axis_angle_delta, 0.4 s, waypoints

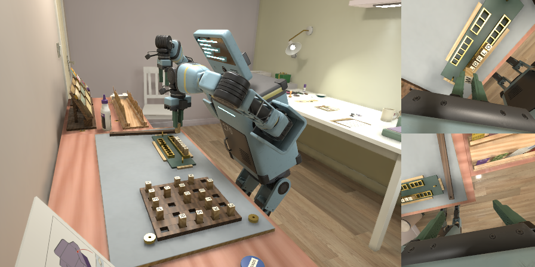R 365 -350 1258, 0 0 -100, 0 -100 0, 110. L 411 38 1142, 0 0 -100, -93 -36 0, 16. Base. Camera 761 1087 1509, -38 -86 -35, -92 39 4

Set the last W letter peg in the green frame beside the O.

right position: 0.0 0.0 0.0
left position: -1.7 -8.9 -1.3; rotation: -0.04 -0.01 -1.00 16.5; gripper: 0.0
base: 0.0 0.0 0.0
